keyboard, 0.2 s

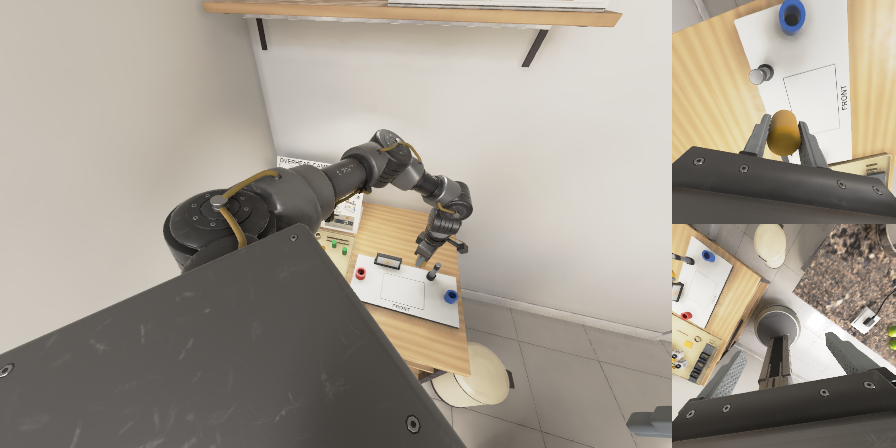R 340 299 -53, 0 100 0, 53 0 -85, 110. L 308 685 432, -1 100 0, -70 0 -72, 36. Base. Head 58 49. Camera 835, 0 75 66, 100 0 0

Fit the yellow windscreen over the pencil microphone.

L> d38 r6 e6 x1
